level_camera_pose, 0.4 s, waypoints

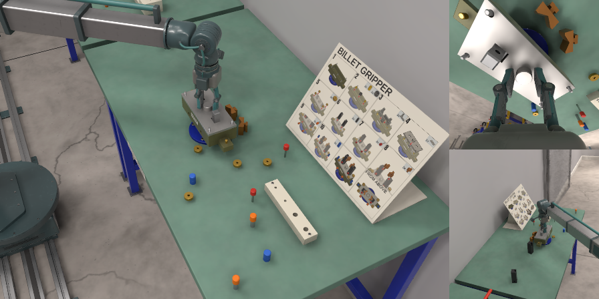R -46 918 1049, 0 100 0, 95 0 -32, 35. Base. Camera 1027, 0 73 69, 100 0 0
R488730512500600500595500468035 B500500500

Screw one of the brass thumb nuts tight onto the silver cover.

R488728512500600500595500468035
